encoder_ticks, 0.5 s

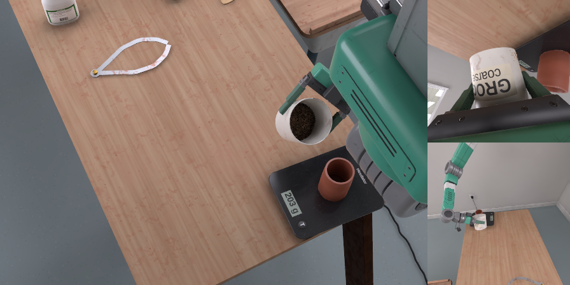R joints 87 48 -104 74 101 -88 31, 321 -108 136, -19 78 -60, -71 -53 -46, 91. Torso joints 258. Camera -204 362 1352, 41 -20 -89, -44 -90 0
3038,2589,865,2894,3199,1051,2396,91,258

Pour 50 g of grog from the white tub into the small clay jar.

3065,2588,849,2885,3187,1036,2333,86,258
